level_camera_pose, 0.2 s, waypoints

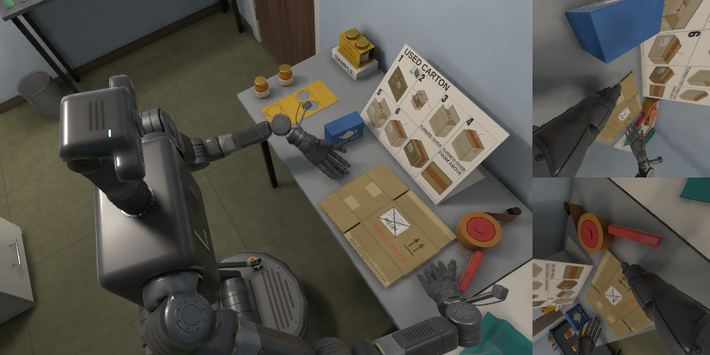R 287 1004 318, -35 6 93, 39 92 8, 30, tips 55 104 75, 27 144 97, 5 153 102, -18 145 97, -40 120 89. L 95 998 622, 67 -24 -70, -40 -92 -7, 30, tips 55 -104 74, 27 -144 97, 5 -153 102, -17 -145 97, -39 -121 88. Base. Camera 1123, -12 86 50, 99 14 0
R572751329465506593539592508030t500500500i500500500m500500500r500500500l500500500 L524750406567476430460408493030t500500500i500500500m500500500r500500500l500500500 B500500500

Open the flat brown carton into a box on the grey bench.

R572752330465507593539592508030i501501500l499502497 L524751405567476430460408493029t499500500i500500499l500501500
